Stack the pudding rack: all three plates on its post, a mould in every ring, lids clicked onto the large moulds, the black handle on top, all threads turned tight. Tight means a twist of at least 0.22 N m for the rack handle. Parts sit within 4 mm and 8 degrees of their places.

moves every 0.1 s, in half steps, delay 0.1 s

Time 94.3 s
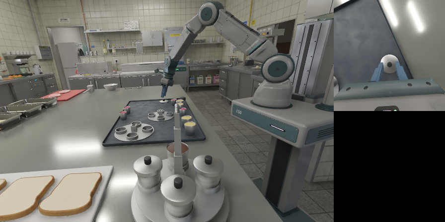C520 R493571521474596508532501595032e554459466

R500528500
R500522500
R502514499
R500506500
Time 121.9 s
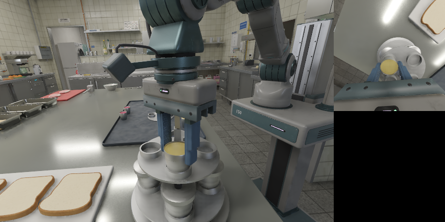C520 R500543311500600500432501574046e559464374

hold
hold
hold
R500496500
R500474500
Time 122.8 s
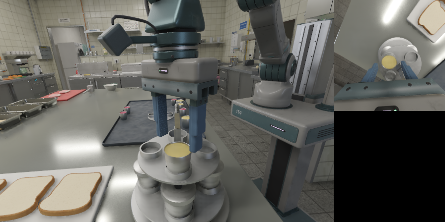C520 R500532311500600499432501574064e560461375

R505424531
R509454562
R513486588
R517510603500502500500
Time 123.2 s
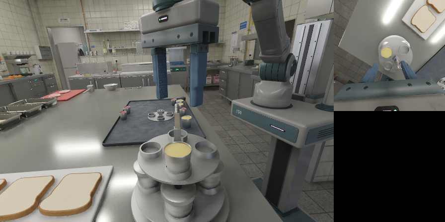C520 R502520320500600499432501574064e565450384

R518522605
R518528605
R516528606502502499500
R516528606
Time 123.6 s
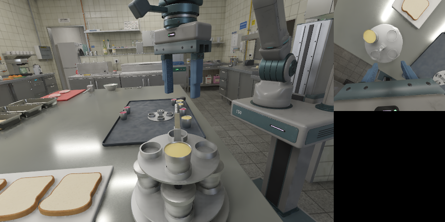C520 R505524339500600499433501574064e570442395

R518528605
R518528605500502500500
R518528605
R517528603
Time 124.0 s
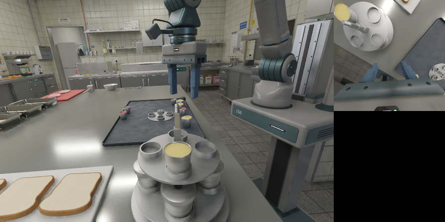C520 R510530364500600499434501575064e578434408

R517528603
R516526606502502499500
R516526606
R517528603
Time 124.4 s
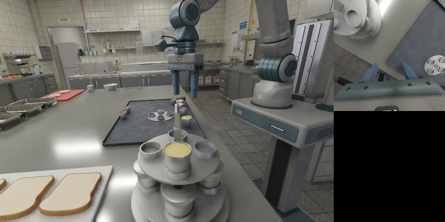C520 R513536386501600499435501576064e583431415

R517530603501502502500
R515532602
R516538596502502499500
R513546574
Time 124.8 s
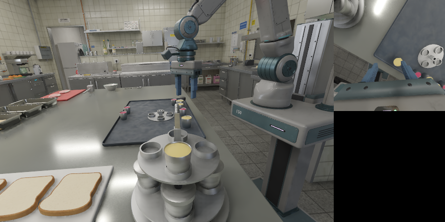C520 R517543408500600499435501576064e585429421

R509552550
R504556527
R502558516
R500562507
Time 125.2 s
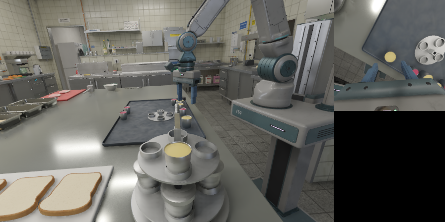C520 R519554417501600500436501577064e578432422

R501558502
R502536499
R500512500
R500500500
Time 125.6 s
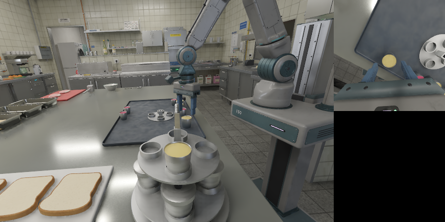C520 R519563418501600500436501576064e572435421

hold
R500502500
R500514500
R500530500498502501500
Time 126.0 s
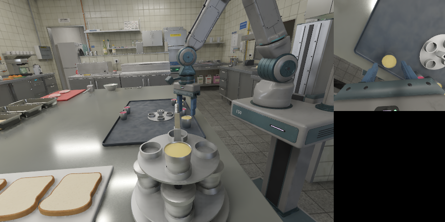C520 R519564418501600500436501577064e571435421

R500536500
R500532500
R500524500
R500516500
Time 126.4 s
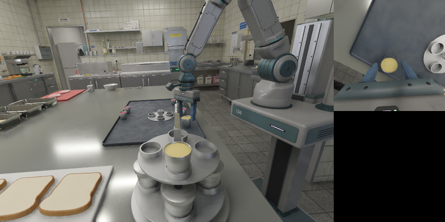C520 R519571417500600499436501577064e566438421

R500508500
hold
hold
R500500500
R500500500501500502460
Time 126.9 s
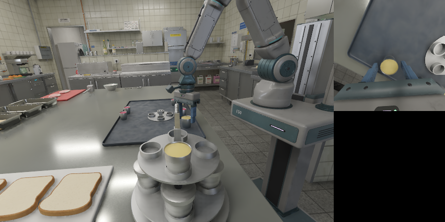C520 R519572417500600499436501577064e565439421

R500500500501500502460
R500500500500500500460
R501500502499500498490
R500496500500500500490
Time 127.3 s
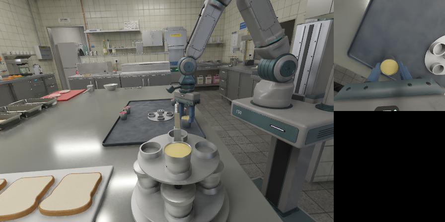C520 R519572417500600499436500577046e565439421

R498478494502500499490
R493456483
R483440463500498500500
R473436441
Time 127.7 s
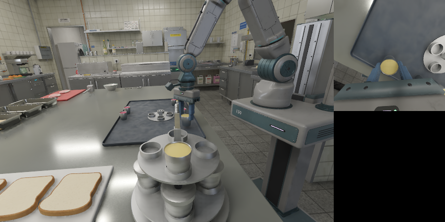C520 R518566415500600500436500577046e570436420

R466442424500498500500
R462448414
R461450413500498500500
R461450413
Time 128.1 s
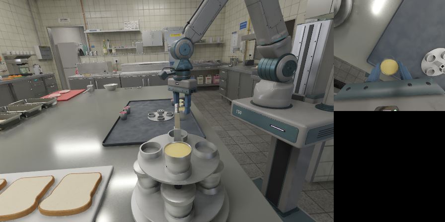C520 R511556402500600500435500576046e573435415

R459452414
R458452412499498498500
R461452413
R461452413498498501500
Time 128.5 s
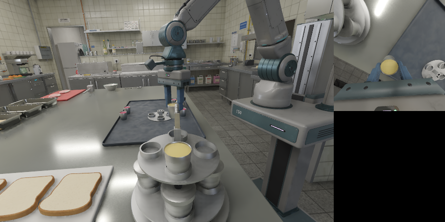C520 R502544381501600500434501575046e569438407

R461454410
R464458408
R468466405500498500500
R472472402
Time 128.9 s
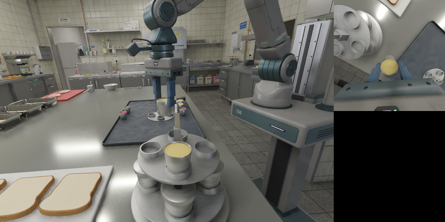C520 R495536365501600500434501575046e566442402

R479482397
R484490394498498501500
R486500397
R489508405500498500500
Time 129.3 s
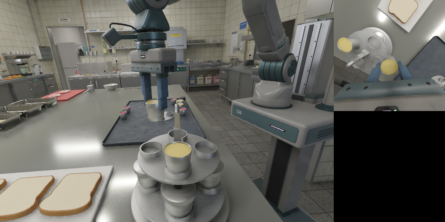C520 R489531340501600500433500574046e558453388

R491522425
R496530449
R498522477
R498508494
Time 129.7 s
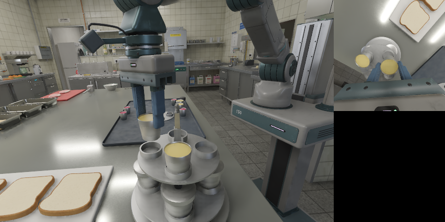C520 R488536326501600500432500573046e555462380

hold
hold
R498506501
R498514501
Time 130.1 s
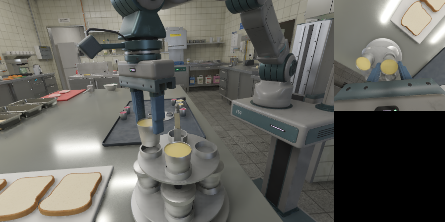C520 R487537326501600500432500573046e555462380

R498522501
R500524503
R501520502
R500516500
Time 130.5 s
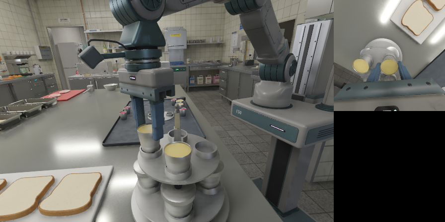C520 R487541326501600500432500574046e554463380

R500508500
hold
hold
hold
